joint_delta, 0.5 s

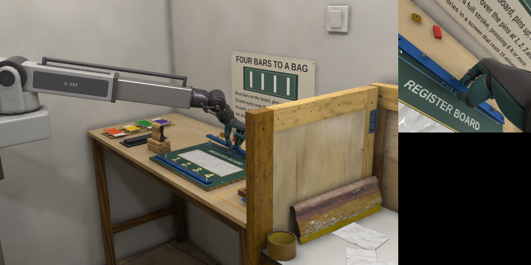R joints 28 78 250 21 -51 -38, 783 -309 50, -6 2 -100, 100 2 -6, 17, tips 15 30 122, 23 62 123, 7 62 123, -8 28 64, -17 31 56. Torso joints 704. Base. Camera -301 -1673 645, 53 79 -29, 82 -57 -4

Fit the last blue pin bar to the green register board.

R498490501493515498485t503525490i498486496m499489495r500500498l500500501 B500500500
